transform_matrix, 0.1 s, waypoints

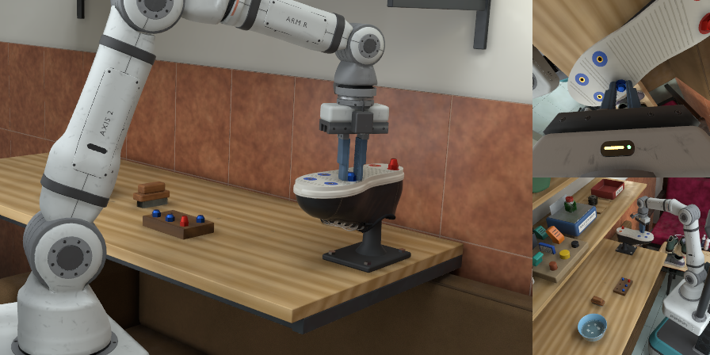R 547 -83 188, 0 0 -100, 97 -24 0, 17. Base. Camera -330 -1206 478, 52 83 -21, 85 -52 4
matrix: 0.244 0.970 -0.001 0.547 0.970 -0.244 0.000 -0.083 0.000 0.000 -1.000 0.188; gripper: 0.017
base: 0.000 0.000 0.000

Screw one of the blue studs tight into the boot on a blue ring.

matrix: 0.252 0.968 -0.002 0.547 0.968 -0.252 -0.001 -0.083 -0.001 -0.002 -1.000 0.189; gripper: 0.000
base: 0.001 0.000 -0.001
